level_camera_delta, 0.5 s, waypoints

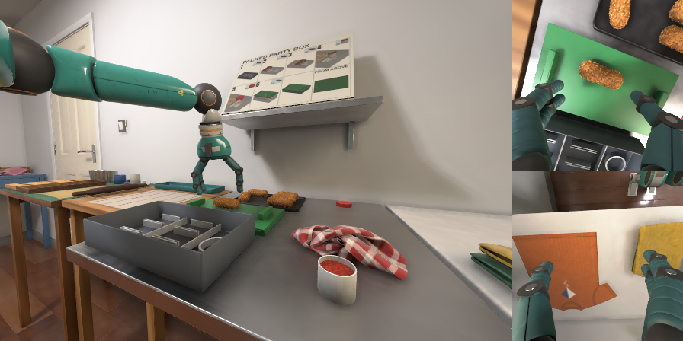R 566 -73 -29, 0 100 0, -91 0 40, 126, tips 0 -75 146, 12 74 147, -12 74 147. L -103 83 483, 7 97 24, 99 -4 -13, 97, tips 0 58 146, 12 -56 147, -12 -57 147. Base. Head 24 4. Camera 163, 0 7 100, 100 0 0

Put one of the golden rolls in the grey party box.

R500500500 L500502498489536510501t500500500i500500501m500500500 B500500500
